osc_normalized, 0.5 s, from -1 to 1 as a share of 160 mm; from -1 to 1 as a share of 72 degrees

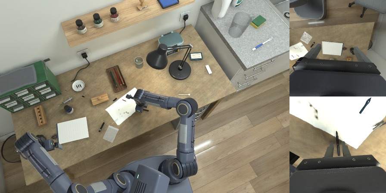R 515 -62 11, 0 0 -100, 87 -50 0, 26. L 314 475 298, 0 0 -100, 0 100 0, 110. Base. Camera 27 13 1416, 37 -8 -92, -25 -97 -2

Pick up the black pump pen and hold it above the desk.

[-0.003, -0.005, -0.038, 0.000, 0.000, 0.000, 0.53, -0.001, 0.000, 0.002, 0.000, 0.000, 0.000, -1.00, 0.000, 0.000, 0.000]
